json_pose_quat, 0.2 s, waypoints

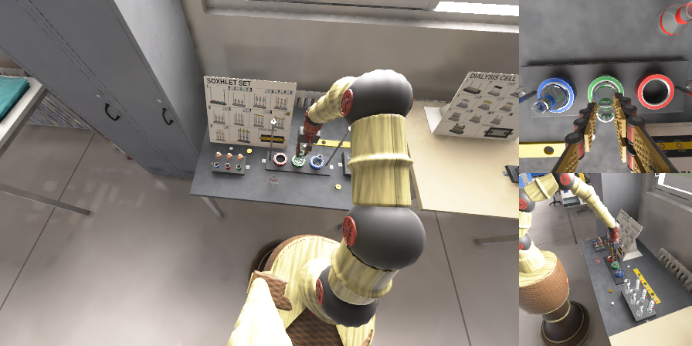R 597 155 852, 0 0 -100, -20 98 0, 24. Base. Camera 37 211 1736, 40 12 -91, 29 -96 0
{"arm": {"position": [0.597, 0.155, 0.852], "rotation": [0.001, -0.100, 0.995, 0.002], "gripper": 0.024}, "base": [0.000, 0.000, 0.000]}

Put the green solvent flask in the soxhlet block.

{"arm": {"position": [0.596, 0.155, 0.847], "rotation": [0.003, -0.100, 0.995, 0.002], "gripper": 0.019}}
